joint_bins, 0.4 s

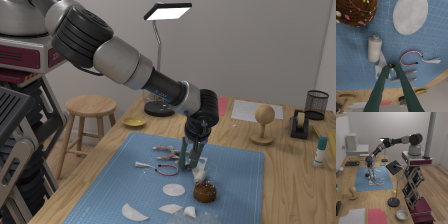R joints 47 102 62 77 -60 56 -94, 546 4 25, -17 49 -86, -94 -34 0, 16. Torso joints 363. Camera 703 -1132 640, -18 91 -37, 97 22 7

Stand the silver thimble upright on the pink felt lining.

127 121 125 137 124 123 138 27 128
